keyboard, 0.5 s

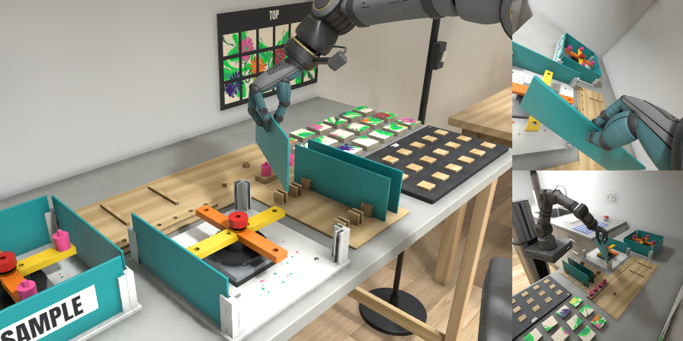R 22 292 790, -1 100 0, -100 -1 -7, 0, tips 12 31 104, 20 41 105, 5 44 105. Base. Camera 478, 0 43 90, 100 0 0

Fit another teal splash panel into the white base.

> a98 f19 s34 i1 e36 j1 thumb 1 0 0 index 1 2 1
